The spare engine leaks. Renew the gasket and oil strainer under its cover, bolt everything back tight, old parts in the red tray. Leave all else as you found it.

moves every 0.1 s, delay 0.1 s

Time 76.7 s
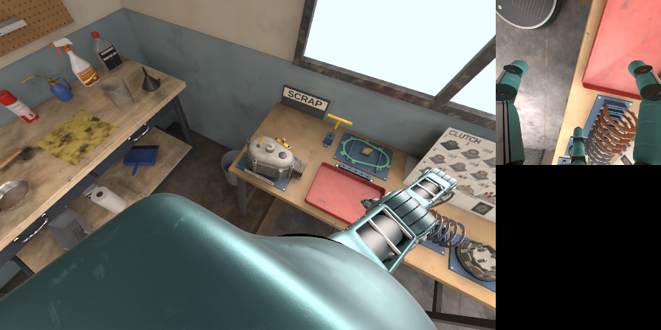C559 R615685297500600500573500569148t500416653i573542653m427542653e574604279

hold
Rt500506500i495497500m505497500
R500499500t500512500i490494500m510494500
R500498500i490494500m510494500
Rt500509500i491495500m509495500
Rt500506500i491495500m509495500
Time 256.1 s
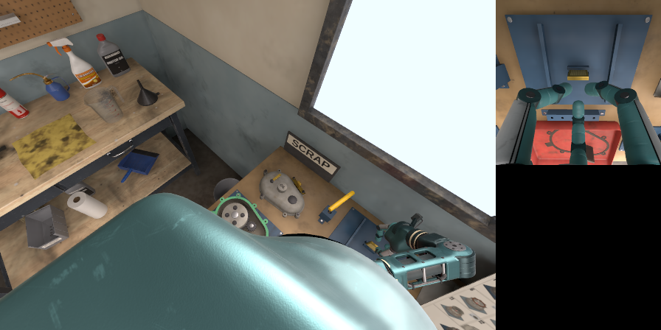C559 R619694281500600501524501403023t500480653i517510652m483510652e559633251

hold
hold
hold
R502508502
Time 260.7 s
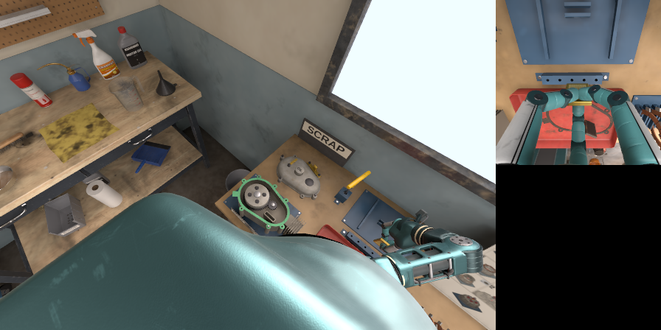C559 R622690284500600500524500403003t500493649i507504649m487508652e563631254

hold
hold
hold
hold
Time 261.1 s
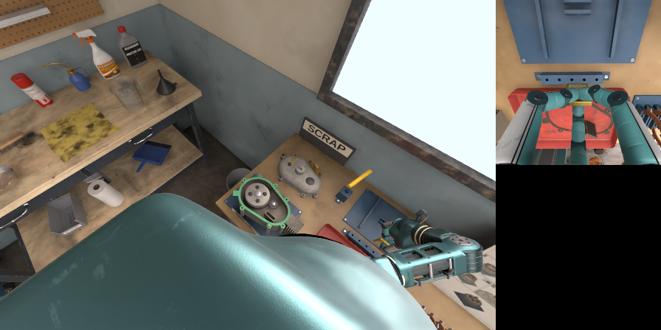C559 R621691282500600500524500403003t500493649i507504649m487508652e560631252

hold
hold
hold
hold
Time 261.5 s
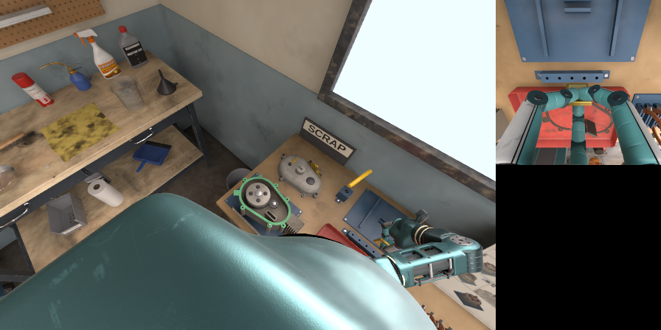C559 R621690283500600500524500403003t500493649i507504649m487508652e561631253

hold
R488496500
R476493502500501500500
R463492504
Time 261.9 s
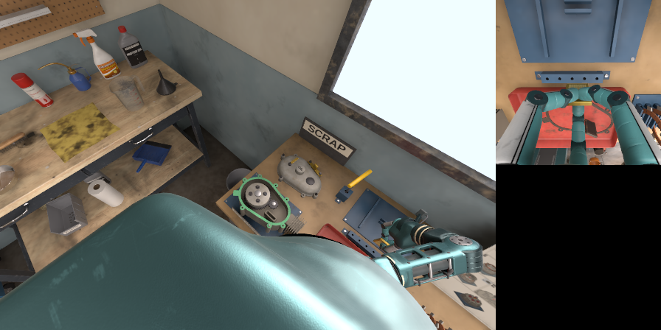C559 R620690283500600500524500403003t500493649i507504649m487508652e559632252

R454490505500501500500
R447489507500501500500
R445489508
R445490510
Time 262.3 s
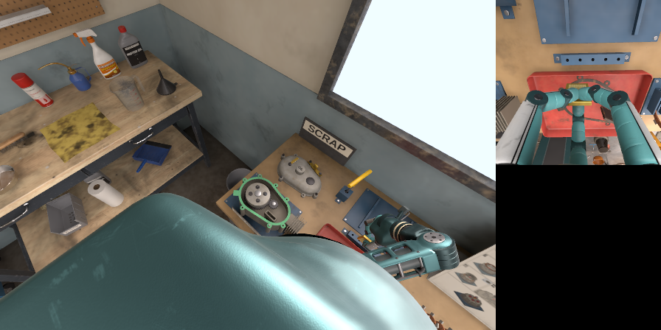C559 R602686285500600500522500403003t500493649i507504649m487508652e543642251

R445492511
R445494513
R445496515500499501500
R446497516
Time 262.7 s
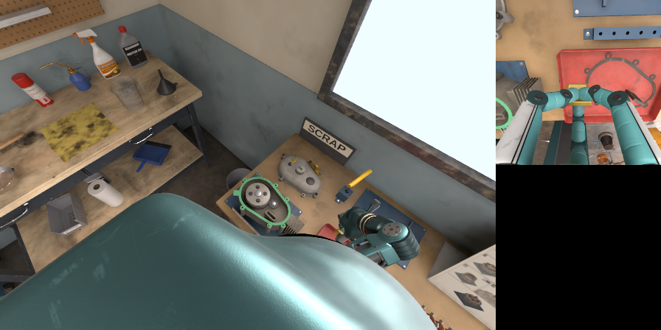C559 R579682290501600500522500402003t500493649i507504649m487508652e525648249

R446497517500499501500
R446498518
R447500519500499500500
R447501520
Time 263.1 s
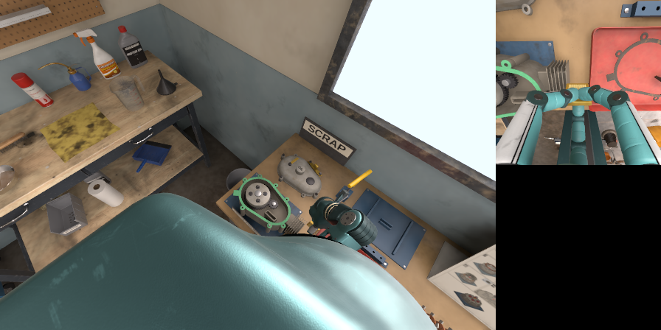C559 R556681297500600500524500403003t500493649i507504649m487508652e512650244

R448501522
R451501521501500501500
R456502519
R466502516
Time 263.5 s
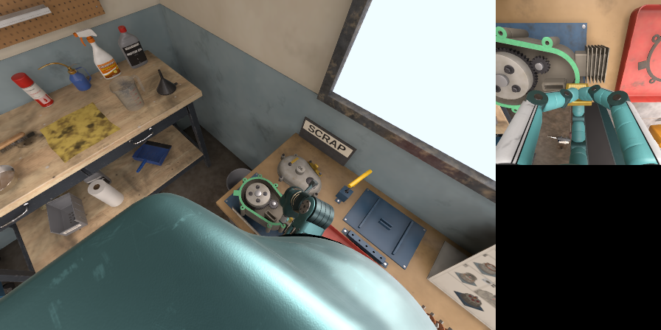C559 R535681306501600499524499403003t500493649i507504649m487508652e506650239

R476501511
R488500506
hold
R500500500
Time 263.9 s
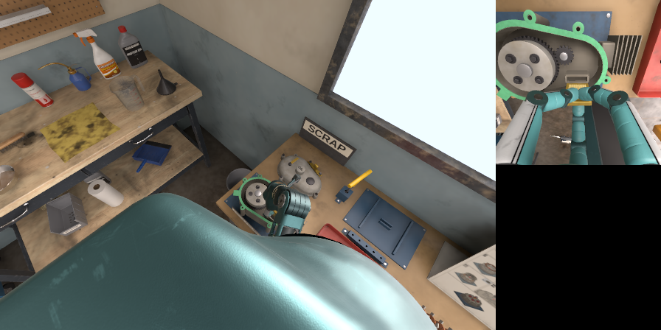C559 R524682311500600500524500403003t500493649i507504649m487508652e506650237

hold
R500501500
R500507500498499501500
R500514500496499502500
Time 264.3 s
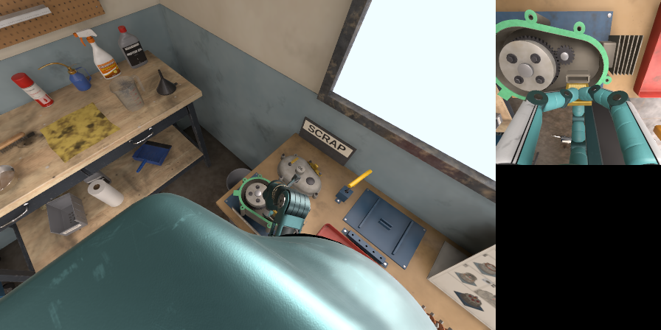C559 R524682311500600500524500403003t500493649i507504649m487508652e506650237

R501516500
R501515501498500501500
R500512500
R500509500
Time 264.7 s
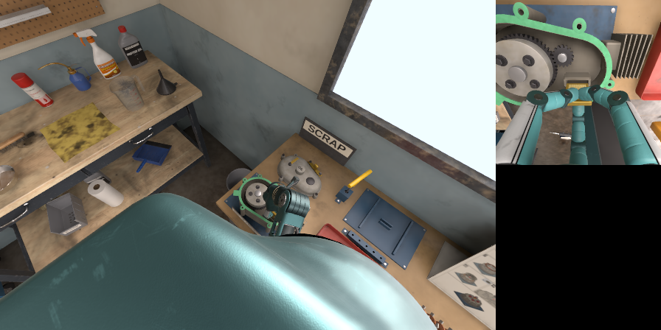C559 R524688311498600496525496403003t500493649i507504649m487508652e506650238

R500505499
hold
R500500500
hold
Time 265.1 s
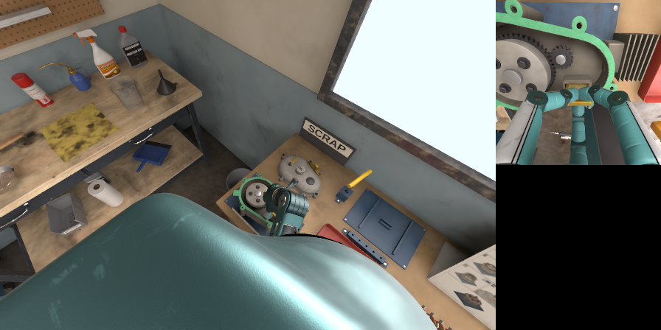C559 R524691311498600495525496403003t500493649i507504649m487508652e506650237

R500501500
R500506500
R500512500
R500512500
R500509500t500510494i486492490m522487485
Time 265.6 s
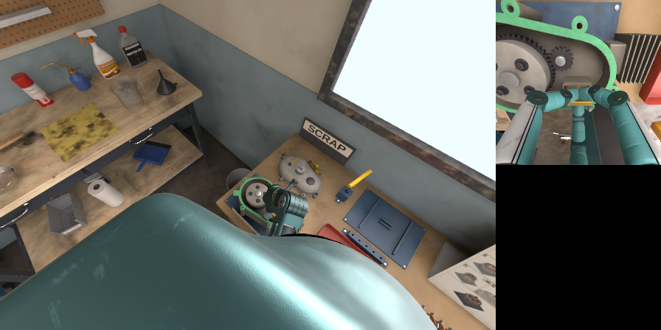C559 R524693311498600495525496403003t500493649i507504649m487508652e506650237

R500505500t500505497i491495494m517490490
Rt500496501i501501500m506497497
Rt500489503i509505503m498501500
Rt500488504i510506504m497502501
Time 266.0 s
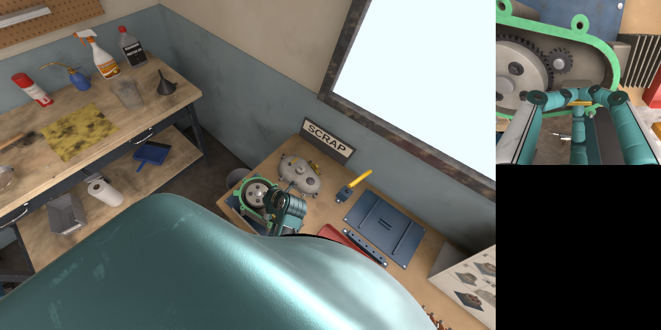C559 R524696311498600495525496403004t500492649i507504649m486508652e506650236

Rt500489503i511506504m497502500
Rt500495501i506503502
Rt500499500i502501500
Rt500502500i499500500
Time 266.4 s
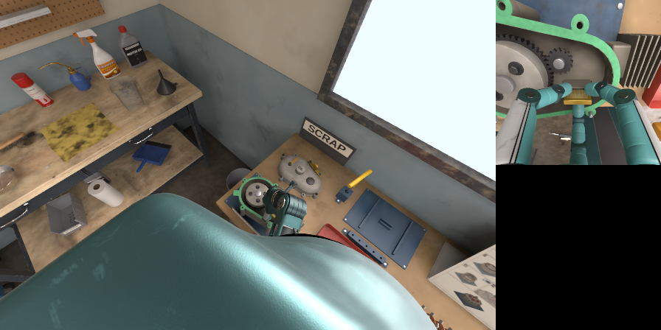C559 R524696311498600495525496403023t500479653i517510653m483510652e506650236

Rm501500500
Rt500501500
R500499500
R500491500
R500481501
R502472504
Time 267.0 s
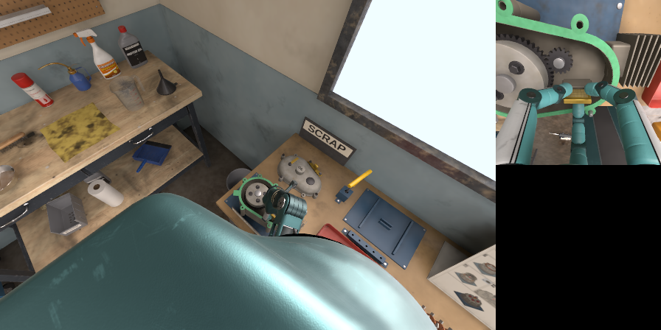C559 R524694311498600495525496403021t500481653i517510653m484509652e506650237

R506469508t500497500i502501500m497501500
R515479522501499499500t500492500i507504500m493504500
R523492535t500487500i512507500m488507500
R528500542501499500500t500489500
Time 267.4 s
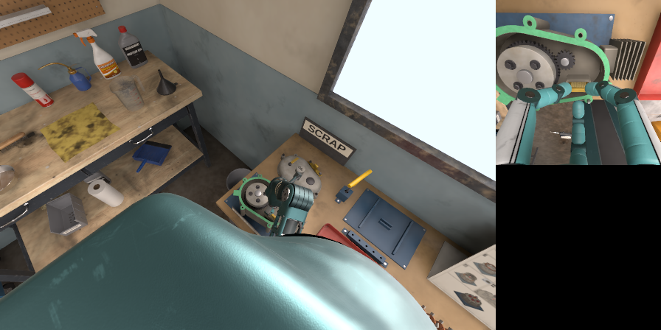C559 R527683315498600496526497403026t500478653i518511653m482511652e509650244

R529501544502499500500
R529502543502499499500
R528503542502498499500
R527506541502498499500
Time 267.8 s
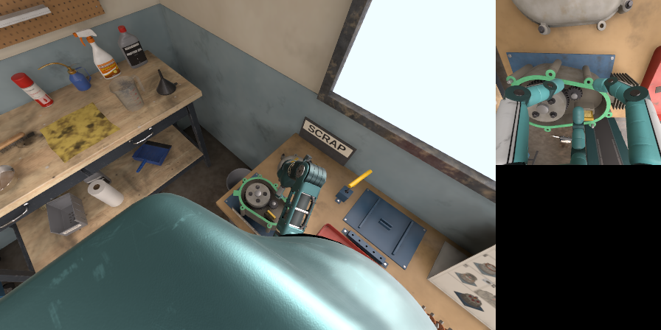C559 R539684333499600498527498404049t500467653i529516653m472516652e517648261

R528508541
R528511541501499499500
R528512541502498500500
R525513537501498500500
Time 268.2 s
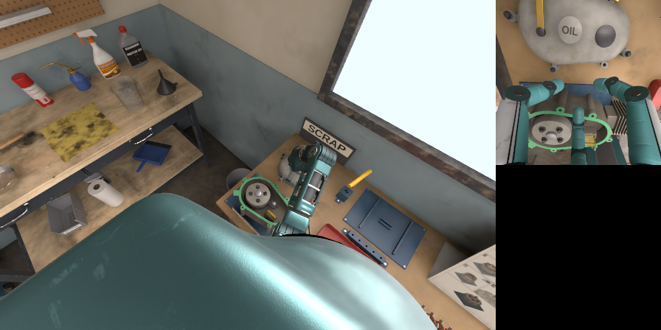C559 R551687350499600499529499404049t500467653i529517653m472516652e526641276

R522512531
R516510523501499499500
R512507516
R506504508
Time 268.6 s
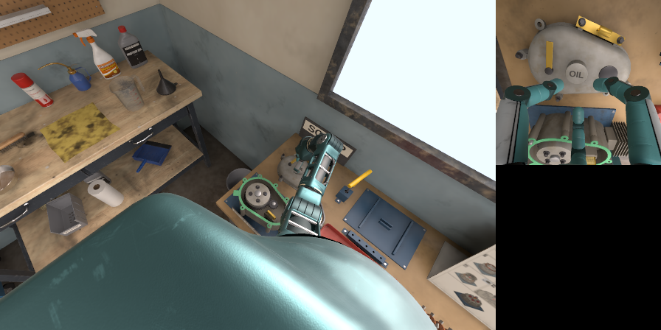C559 R560692363499600499531499405049t500467653i529517653m472516652e534631289

R502501503
hold
hold
R499508500
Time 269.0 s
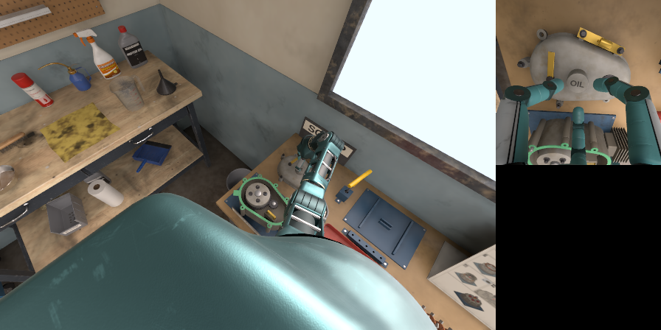C559 R562693366500600500531500405049t500467653i529517653m472516652e535629292

R499516500
R499522500
R499523500
R500521500
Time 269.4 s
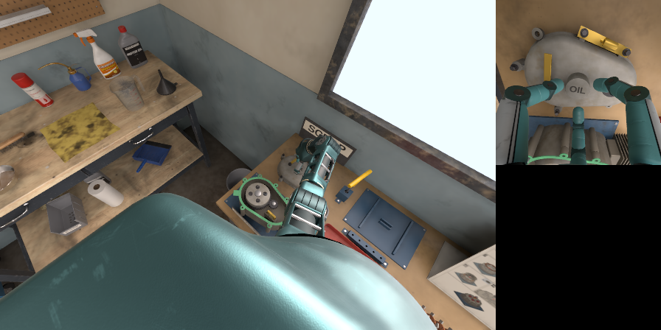C559 R561700366500600500531500405049t500467653i529517653m472516652e536628292

R500516500
R500508500
R500503500
hold
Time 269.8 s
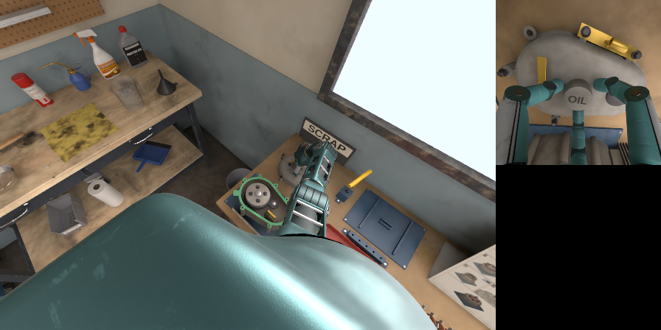C559 R561705366500600500532500405049t500467653i529517653m472516652e537626294

Rt500503500i497498500m502499500
Rt500509500i492495500m507496500
Rt500504499i495497499m504498499
Rt500514495i482490492m518490493
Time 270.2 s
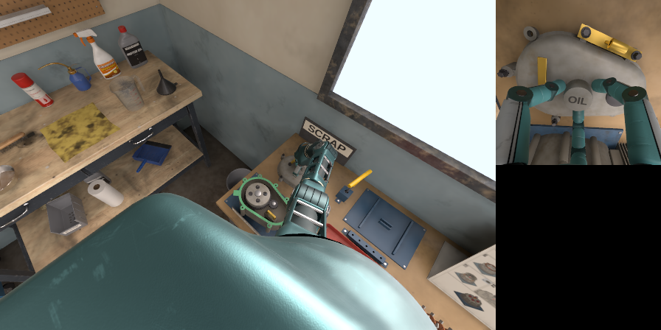C559 R561705366500600500532500405040t500472653i525514653m475515652e537626294

Rt500502499i498499499m501499500
Rt500516495i482490492m517490493
Rt500527487i469482480m531482481
Rt500535480i460477470m539477470
hold
Rm538478471
Rt500533481
